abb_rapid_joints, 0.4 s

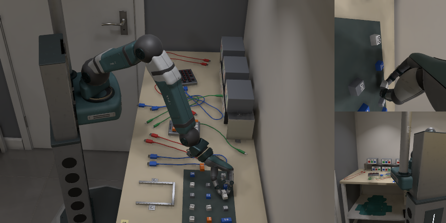R joints 50 49 106 -30 -59, 450 -505 29, -9 -69 -71, 99 -13 0, 4, tips 15 32 124, 16 60 126, 7 44 67. Torso joints 665. Base. Camera -10 -1475 1184, 19 78 -60, 97 -24 0
MoveAbsJ [50.4,48.6,106.3,-30.1,-58.5], vmax, fine, tool0;
g_MoveTo 4.4;
Set_thumb [15.1,32.4,124.2];
Set_index [16.0,59.6,125.7];
Set_middle [6.5,44.0,67.5];
Set_torso [664.8];
Set_base [0.0,0.0,0.0];

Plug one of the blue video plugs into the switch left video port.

MoveAbsJ [50.4,51.0,104.3,-30.2,-58.2], vmax, fine, tool0;
g_MoveTo 0.0;
Set_thumb [15.8,37.2,123.1];
Set_index [16.7,54.9,124.4];
Set_middle [6.5,43.9,67.3];
